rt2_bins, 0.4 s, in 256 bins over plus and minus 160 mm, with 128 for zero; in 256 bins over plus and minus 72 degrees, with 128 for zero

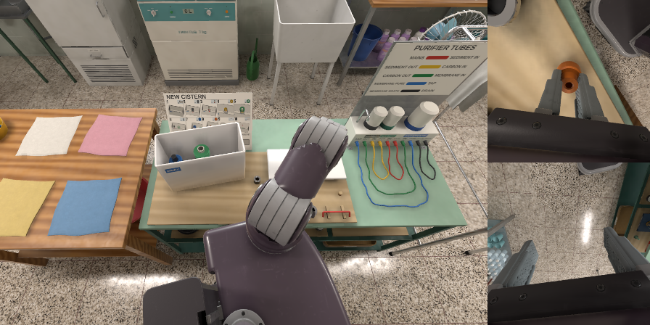R 294 -307 486, 0 0 -100, 0 100 0, 94. L 211 329 44, -1 1 -100, -83 -56 0, 23. Base. Head 76 60. Camera -42 66 1032, 12 49 -86, 97 -24 0

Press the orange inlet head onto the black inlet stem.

0 128 128 128 128 128 128 0 126 130 146 128 128 128 255 128 128 128 128 128
